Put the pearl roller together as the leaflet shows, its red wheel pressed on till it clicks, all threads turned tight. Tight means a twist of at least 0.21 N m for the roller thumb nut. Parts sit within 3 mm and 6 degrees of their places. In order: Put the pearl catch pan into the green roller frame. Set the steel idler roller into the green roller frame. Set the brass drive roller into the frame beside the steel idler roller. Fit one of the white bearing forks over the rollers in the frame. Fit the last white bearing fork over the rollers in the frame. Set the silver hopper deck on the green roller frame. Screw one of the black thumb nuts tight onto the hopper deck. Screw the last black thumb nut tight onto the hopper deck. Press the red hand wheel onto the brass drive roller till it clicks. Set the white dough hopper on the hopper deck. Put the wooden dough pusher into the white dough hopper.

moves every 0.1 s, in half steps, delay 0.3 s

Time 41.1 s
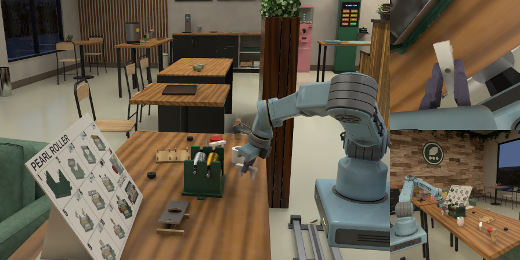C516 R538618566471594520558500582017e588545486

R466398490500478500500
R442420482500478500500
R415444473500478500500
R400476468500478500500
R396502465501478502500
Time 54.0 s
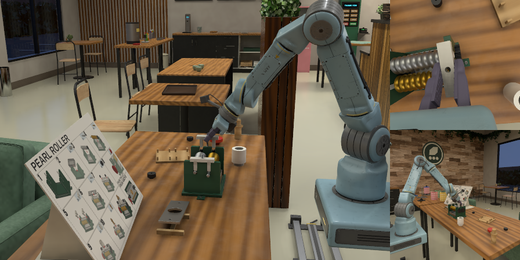C516 R507602590436576512514496599017e584508542

R500512500
R500510500
R503510501
R503510501
R500510500
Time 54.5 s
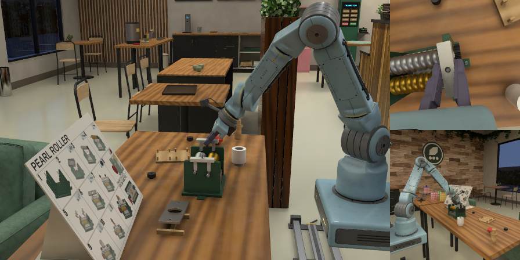C516 R507605590436576512514496599017e581510540

R500512500
R500512500
R500510500
hold
hold
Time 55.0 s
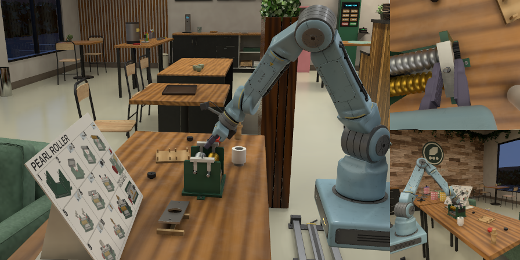C516 R507608590436576512514496599017e579512539

R500500500
hold
R500500500500500500500
hold
R500500500500500500510
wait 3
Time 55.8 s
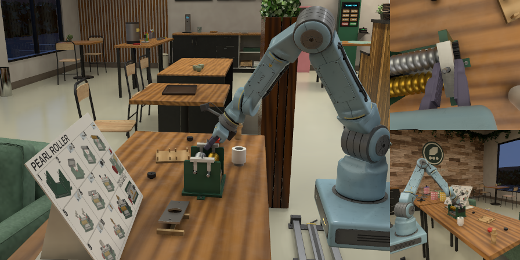C516 R507608590436576512514497599017e578513539

hold
hold
R507482502500500500540
R515462501500500500540
R521440494500498500539
R518426486500494500500
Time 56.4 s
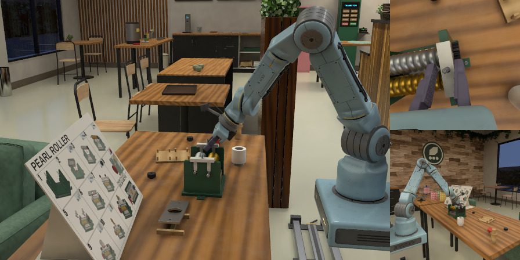C516 R507608590436576512514496599027e578513539

R502434465501482497500
R473462431501464491500
R449488402499450487500
R443498391501446487500
R442500389503442486500e452528459
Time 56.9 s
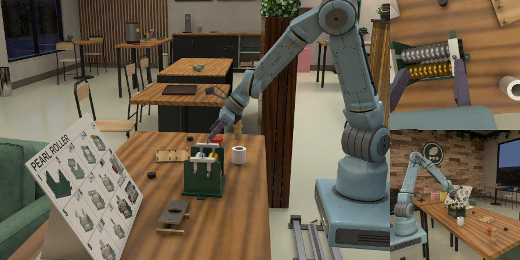C516 R511594588436576510511497599072e596502548

R441502386506440487500
R440504388506440487500
R443508391506440487500
R445520395506440489500
R446536399508438488500
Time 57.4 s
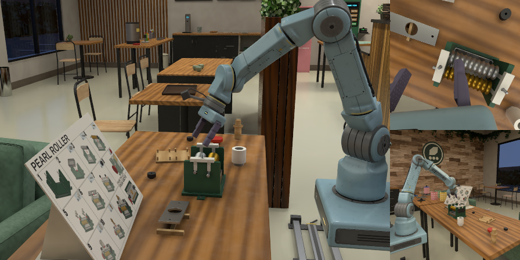C516 R496591557450584480457495590072e587507540

R452554409509438490500
R458576418510438492500
R462584429510442494500
R465584438510446494500
R476568454507458495500
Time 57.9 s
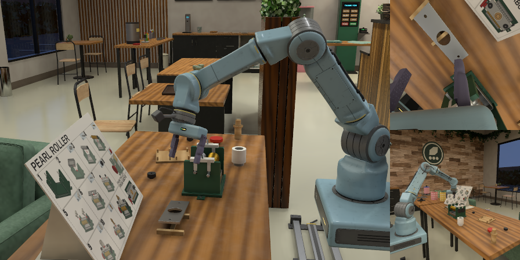C516 R483598531474590466418497557072e568522533

R489536476504480499500
R497510493
hold
R500500500500500500500
hold
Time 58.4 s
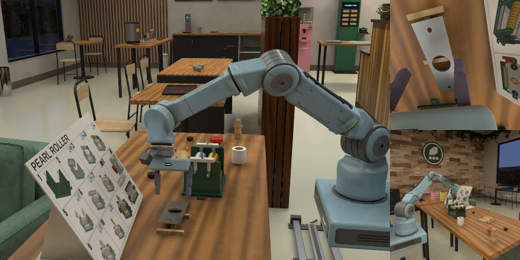C516 R474618514496594467401500512072e553540529

hold
R506500498497472499500
R514498497497446497500
R516498498496438495500
R519498495494436496500
R518498495495436498500
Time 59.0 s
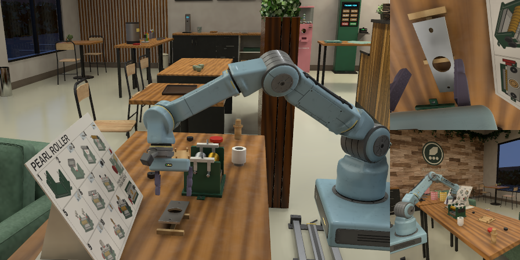C516 R475618514498594467400500503072e552540530

R516498496497436497500
R516498496496438495500
R516498498496438495500
R517498500496436495500
R516498498495436498500
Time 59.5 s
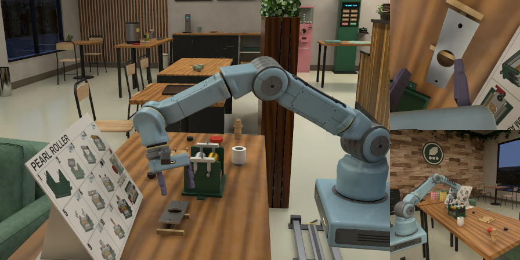C516 R479618513519593468413501452072e547545536

R515500499497436497500
R515498501496438495500
R515500499498436494500
R513500501499436496500
R513498501500436496500
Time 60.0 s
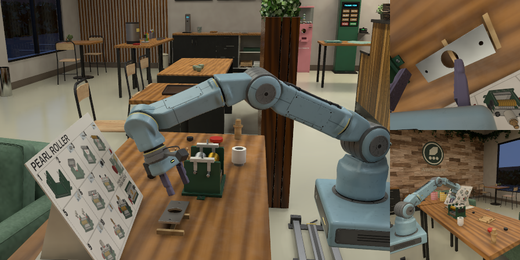C516 R484617513539591485461501408072e543552536

R513498501502436495500
R513498501503436497500
R511498502503436497500
R509498501504436494500
R509498501504436494500
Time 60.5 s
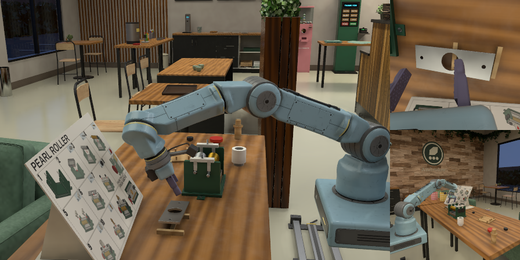C516 R488617513545589510520501402072e542556532

R511498500503438497500
R511496500503436497500
R508498499505436496500
R507500497503438497500e531464481
R507498497503438497500
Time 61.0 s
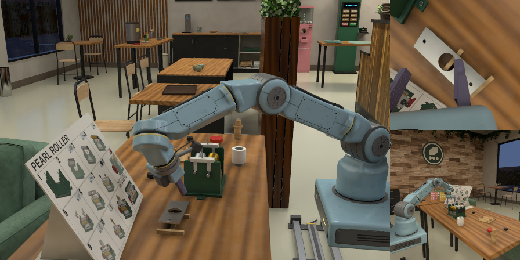C516 R491616514533587537572502431072e547551525

R507498497503442497500
R504498499501464497500
R502500499500486500500
hold
hold
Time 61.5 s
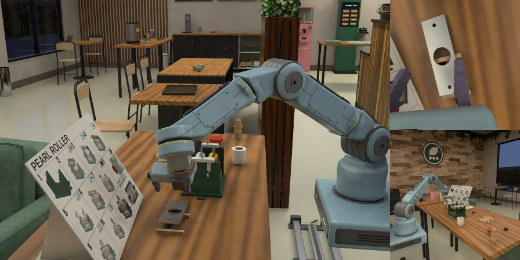C516 R493616513509584553598500483072e555542522

hold
R496530500500506500500
R496558500498508501500
R496566500497506499500
R498552501
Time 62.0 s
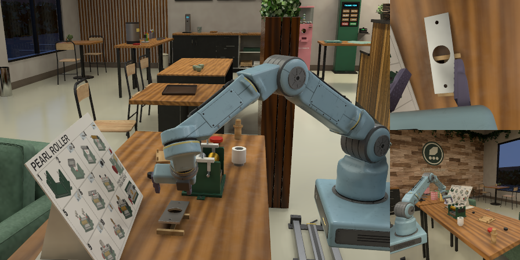C516 R493616513506584554599500489072e556540522

R494540502
R494526502
R496512500
hold
R500502500
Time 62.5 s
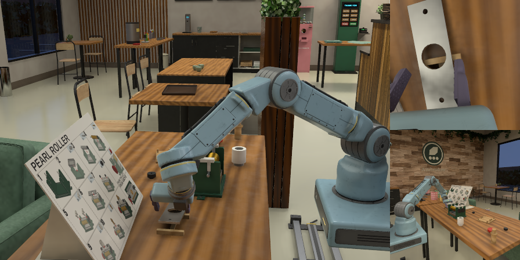C516 R492630513509585553599500485072e551548521

hold
hold
R500500500498498501460
R499500503498498501460
R499500503500498500460
R500500500500498500460
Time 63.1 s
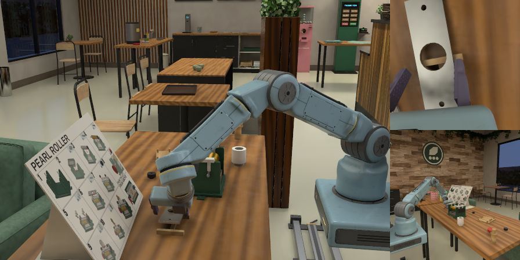C516 R491632513508585552599500485072e550549521

R499500498500500500490
R499500498500500500490
R500500500500500500490
R500500500
hold
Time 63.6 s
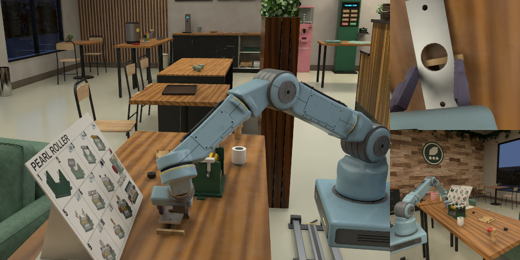C516 R491632513508585552599500486056e551549521

hold
R500468500
R500434500
R500404500
R501390502503500501500
R502380510504500500500
R508386521504500500500
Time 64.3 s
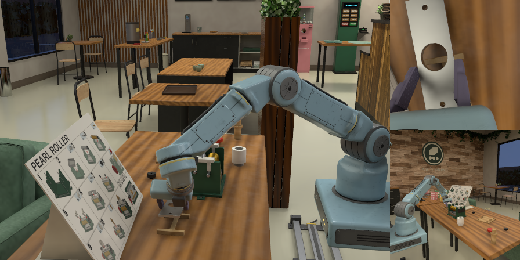C516 R491625513507585552599500486056e552545522

R519406550506500500500
R533434580508500499500
R540464598508500499500
R544486608508500499500
R546496609506500500500
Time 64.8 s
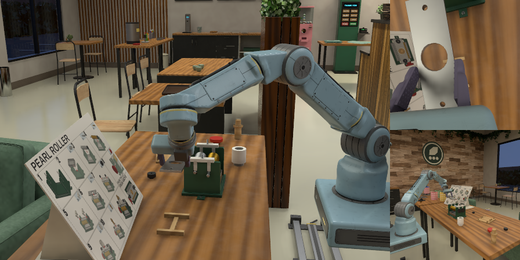C516 R492598517507584554599501486056e561532526

R545498611507500502500
R544498609509500501500
R543504606508500499500
R531526576506500500500
R518544542
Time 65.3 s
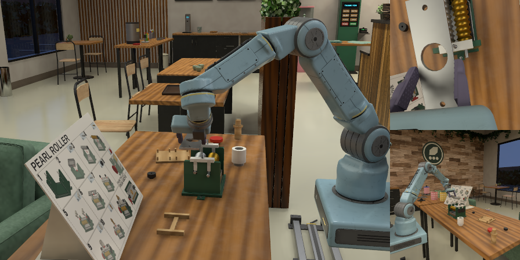C516 R505591547507580560599501486056e572516540

R506534517
hold
hold
hold
hold
